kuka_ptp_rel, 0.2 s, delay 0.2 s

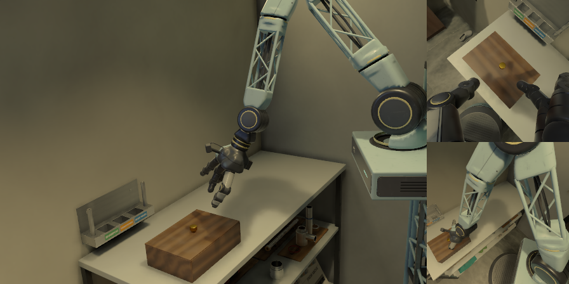R joints 26 33 25 138 13 -17 53, 622 5 228, 49 11 -87, 27 -96 4, 79, tips 0 -51 176, 30 122 159, 0 51 178, -30 119 162. Torso joints 680. Camera 395 1313 838, 16 -94 -31, -99 -14 -6

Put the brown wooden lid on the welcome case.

PTP_REL {A1 0.65, A2 -0.55, A3 0.53, A4 1.15, A5 -0.35, A6 -0.50, A7 0.32}
GRIP(114.6)
SET_thumb({thumb_x 0.0, thumb_y -7.4, thumb_z 0.1})
SET_middle({middle_x 0.0, middle_y 6.8, middle_z 0.1})
SET_ring({ring_x 0.0, ring_y 1.0, ring_z -0.7})
